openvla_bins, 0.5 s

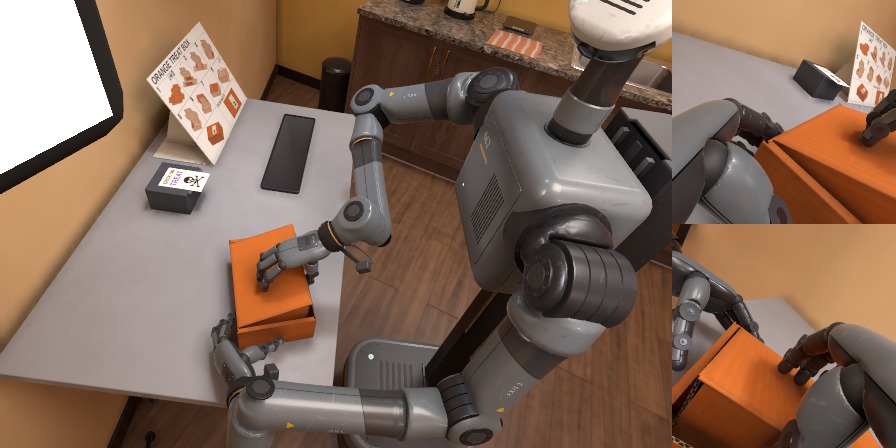R -107 126 825, -34 68 65, -91 -7 -41, 75, tips 17 1 124, 28 93 124, 6 93 124, -17 93 121. L -172 222 802, 28 -30 91, 92 35 -17, 96, tips 17 13 122, 29 -101 125, 6 -107 124, -18 -107 121. Base. Camera 804, 12 -68 -73

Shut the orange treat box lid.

136 136 130 144 166 87 175 128 128 128 128 128 128 128 128 129 128 128 128 128 128 128 128 128 128 254 128 128 128 128 128 128 128 128 128 128 128 128 128 128 128
